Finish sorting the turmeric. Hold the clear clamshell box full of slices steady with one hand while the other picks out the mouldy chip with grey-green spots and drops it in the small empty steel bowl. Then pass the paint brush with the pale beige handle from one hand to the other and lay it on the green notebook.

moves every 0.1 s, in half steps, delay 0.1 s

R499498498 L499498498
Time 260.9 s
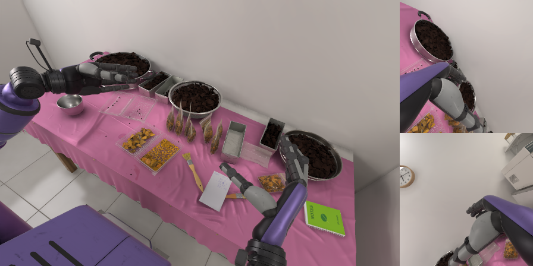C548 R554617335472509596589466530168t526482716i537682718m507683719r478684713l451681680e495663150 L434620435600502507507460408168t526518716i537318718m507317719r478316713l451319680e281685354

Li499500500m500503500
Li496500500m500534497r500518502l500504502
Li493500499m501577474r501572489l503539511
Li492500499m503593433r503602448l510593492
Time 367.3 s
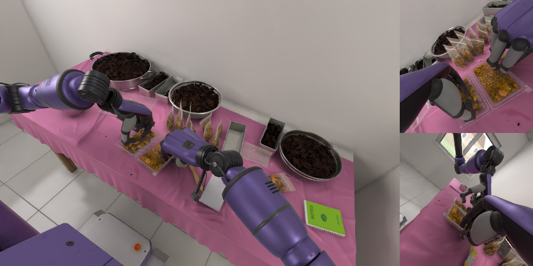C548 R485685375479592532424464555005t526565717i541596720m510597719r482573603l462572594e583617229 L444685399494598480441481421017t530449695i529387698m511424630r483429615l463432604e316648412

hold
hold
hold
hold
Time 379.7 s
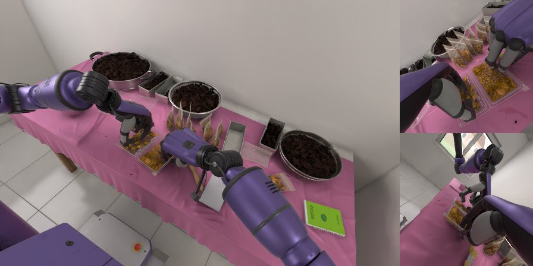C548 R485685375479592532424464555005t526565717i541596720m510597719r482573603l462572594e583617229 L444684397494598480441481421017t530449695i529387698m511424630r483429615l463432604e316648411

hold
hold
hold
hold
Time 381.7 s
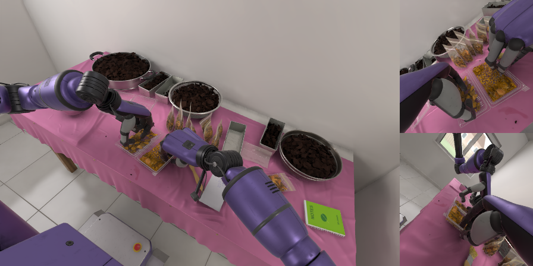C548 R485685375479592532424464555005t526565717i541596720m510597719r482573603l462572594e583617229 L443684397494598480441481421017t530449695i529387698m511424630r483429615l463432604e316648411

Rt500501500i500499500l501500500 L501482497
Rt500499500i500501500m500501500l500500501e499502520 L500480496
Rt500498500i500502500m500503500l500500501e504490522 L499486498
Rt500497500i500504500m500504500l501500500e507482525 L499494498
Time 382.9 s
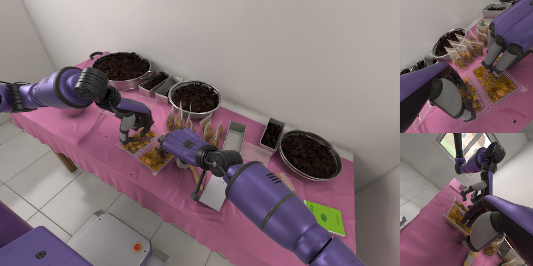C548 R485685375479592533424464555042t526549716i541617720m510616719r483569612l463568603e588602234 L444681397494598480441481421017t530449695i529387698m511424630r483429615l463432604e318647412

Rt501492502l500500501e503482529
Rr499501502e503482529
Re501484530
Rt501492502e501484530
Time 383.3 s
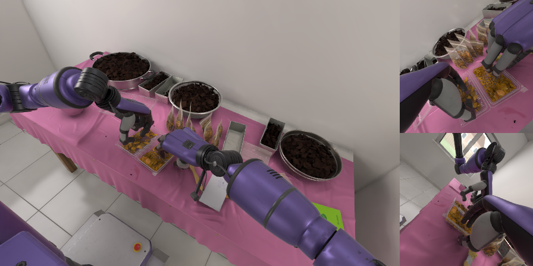C548 R485685375479592533424464555043t526548717i541617720m510616719r483570615l462568604e589596237 L444681397494598480441481421017t530449695i529387698m511424630r483429615l463432604e318647412

Re501484530
Re499484532
R497504497e499488530
Re499488530
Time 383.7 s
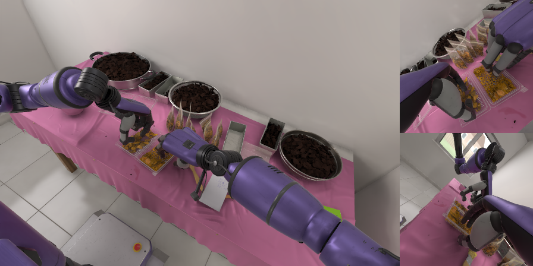C548 R485685375479592533425464555043t527547717i541617720m510616719r482570615l462569604e590588240 L444681397494598480441481421017t530449695i529387698m511424630r483429615l463432604e318647412

Rt500492502e498492529
Re497496527
Re496496529
Rt500491501e496496529
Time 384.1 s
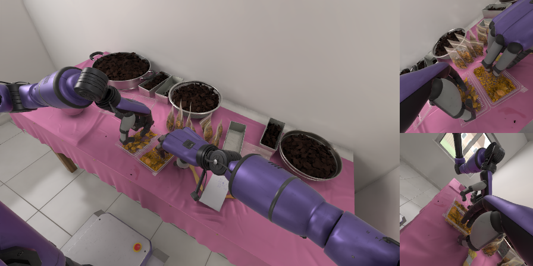C548 R485684375479592533425463555043t526547718i541617720m510617719r482570615l462569604e591582243 L444681397494598480441481421017t530449695i529387698m511424630r483429615l463432604e318647412

Re497496527
Re497502525
Re495508526
Re496508523
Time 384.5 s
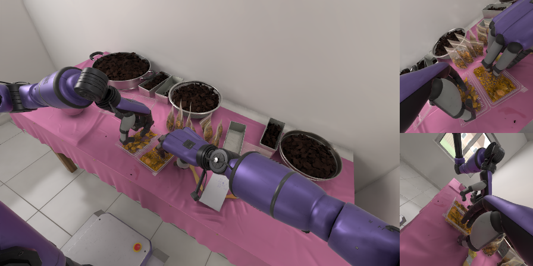C548 R485685375479592533425464555044t527547718i541617720m510617719r482570615l462569604e591576246 L444681397494598480441481421017t530449695i529387698m511424630r483429615l463432604e318647412

R497506497e497508520
Re496514519
Re496514519
hold
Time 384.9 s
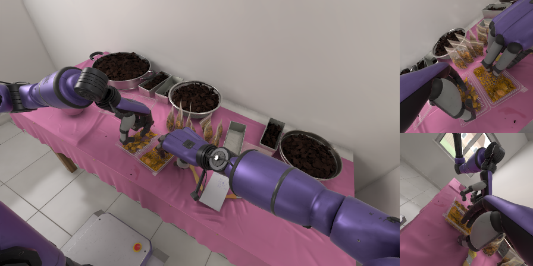C548 R485685375479592532425464555043t526547718i541617720m510617719r482570615l462569604e591572249 L444681397494598480441481421017t530449695i529387698m511424630r483429615l463432604e318647412

Re498516516
Rt499491501
Re498516516
hold
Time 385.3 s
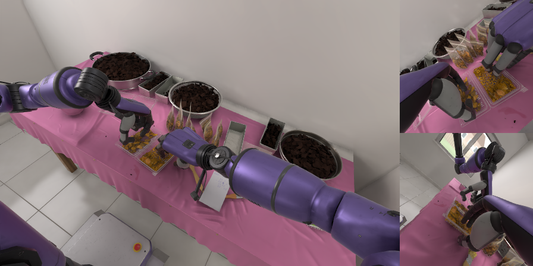C548 R485685375479592532425464555044t526547717i541617720m510617719r482570615l462569604e590569251 L444681397494598480441481421017t530449695i529387698m511424630r483429615l463432604e318647412

Rt500491502
Re499516513
hold
hold
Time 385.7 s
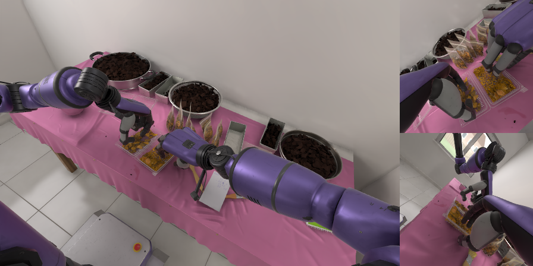C548 R485685375480592532424464555044t526547718i541617720m510617719r482570615l462569604e590567252 L444681397494598480441481421017t530449695i529387698m511424630r483429615l463432604e318648412

Re498516516
hold
hold
hold
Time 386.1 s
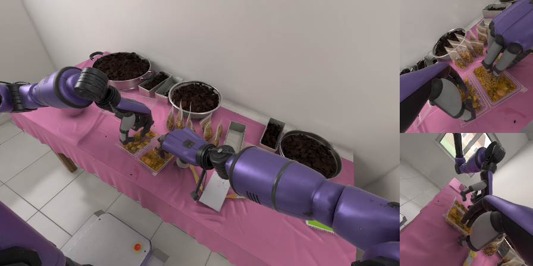C548 R485685375480593532424464555044t526546718i541617720m510617719r482570615l462569604e590566253 L444681397494598480441481421017t530449695i529387698m511424630r483429615l463432604e318647412

Re498516516
Rt501492501 L499492498
L502480499
R499504498 L503470497
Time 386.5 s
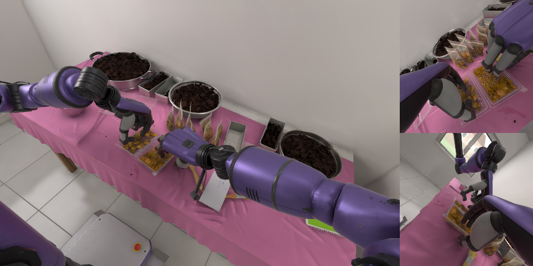C548 R485685375480593532424465555044t526546718i541617720m510617719r482570615l462569604e590564254 L444680397494598480441481421017t530449695i529387698m511424630r483429615l463432604e318647412

L503466497
R499496496 L503468497
R500484496 L505468496e516472520
R504464494 L503468497e510454531
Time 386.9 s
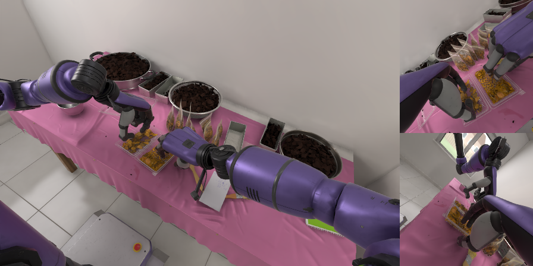C548 R485684375480593532424464555049t527542718i541617720m510617719r482570615l462569604e590564254 L445673397495598480441481421017t530449695i529387698m511424630r483429615l463432604e321645414

R508440493t500504499 L501468497e505444536
R518428491499506503500t499507499 L503468497e503442535
R529432487497514503500 L505468496e502442533
R544442485496520506500 L513472495499502498500e501444532
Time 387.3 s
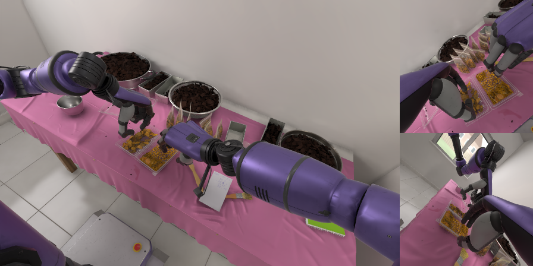C548 R489671373479592533427463558046t526544718i541617720m510617719r482570615l462569604e590556247 L445667396494598481441481421017t530449695i529387698m511424630r483429615l463432604e323634421

R554456484495526508500t500502500 L522480490498506494500e503462520
R557466482495530510500 L533486485497510493500e507488506
R559472482495532510500 L544492481498512490500e511506496
R557474482493532509500 L550496479498512488500e512514491
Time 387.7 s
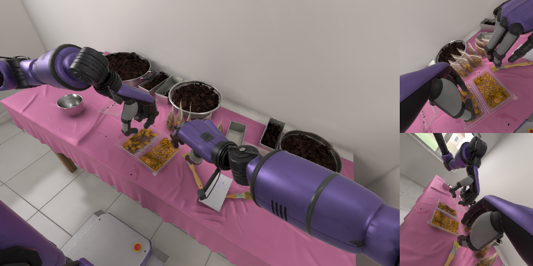C548 R501662370480591536445459573044t526547718i541617720m510617719r482570615l462569604e591551231 L452663394497598480436482425017t530449695i529387698m511424630r483429615l463432604e325625426

R552476484495528508500 L548500480499512485500e506518489
R547478489494526507500 L547500482499510485500e503520490
R544480487493524505500e497492482 L542500482499508485500e501520491
R542480486495522504500e498506477 L539500483499508485500
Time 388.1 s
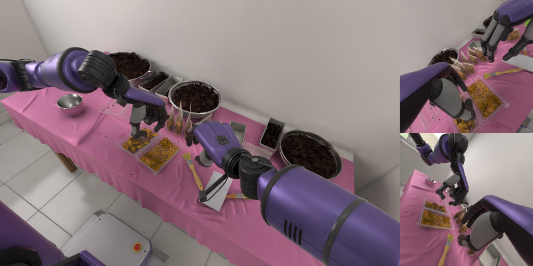C548 R513657367481590538466457584044t526547718i541617720m510617719r482570615l462569604e590550216 L463663390502598479428486432017t530449695i529387698m511424630r483429615l463432604e329627424

R546478485496524506500e497512471 L537500484499508485500
R551474483495528508500e496514467 L544500481497510486500
R557474482495530508500e496520461 L553502477498512484500
R561472481495532508500e494530457 L557502476498514484500
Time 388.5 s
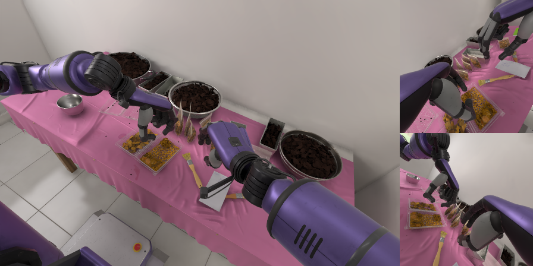C548 R523652364483590539487458590044t526547718i541617720m510617719r482570615l462569604e588555203 L473663386508597477422491438017t530449695i529387698m511424630r483429615l463432604e332629423

R563470480495534508500e493530466 L555502477498512484500
R563470480495534508500e495530470 L553500477497512482500
R562472483495534510500e497524480 L553504477497512482500
R562472483495534510500e498514490 L554514479498510484500
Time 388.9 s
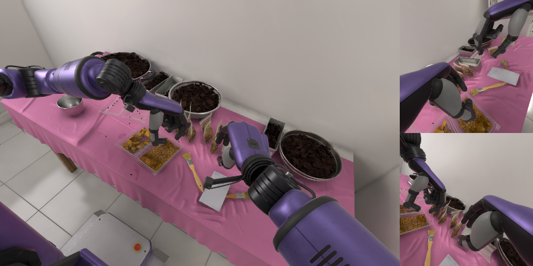C548 R536646361485590540511461591044t526547718i541617720m510617719r482570615l462569604e585565187 L485663382513596474415497447017t530449695i529387698m511424630r483429615l463432604e336631420

R562470483495534508500e499508498 L555524477499508485500e503524486
R562470483495534508500 L553544477499504487500e514540469
R568468481495538510500 L551558483500500489500e517550461
R564470482495534510500 L543572479
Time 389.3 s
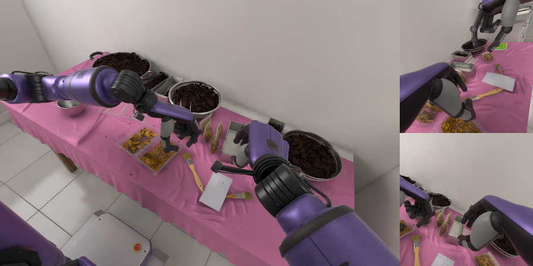C548 R552640357488590542542466585044t526547718i541617720m510617719r482570615l462569604e582571179 L499671377517594471411502454017t530449695i529387698m511424630r483429615l463432604e342635417

R558472484495532508500 L537566484
R557470487494534507500 L525546488
R558468484492534507500 L512528493
R554470486494530507500 L506512493
